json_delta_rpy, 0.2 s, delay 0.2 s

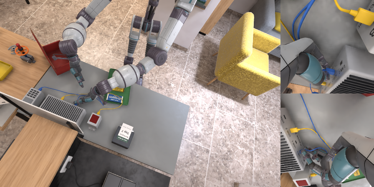R 648 -391 947, 78 54 -32, -32 -9 -94, 17, tips 22 32 153, 23 84 155, 9 55 92. L 753 -408 848, 51 -84 -18, 36 2 93, 0, tips 14 -49 152, 24 -73 157, 9 -56 78. Base. Camera 1130 -123 1992, -42 12 -90, -11 98 18

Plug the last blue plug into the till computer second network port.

{"left": {"position": {"x": 1.0, "y": 0.2, "z": 0.0}, "rotation": {"roll": -0.3, "pitch": -0.2, "yaw": -0.1}}}
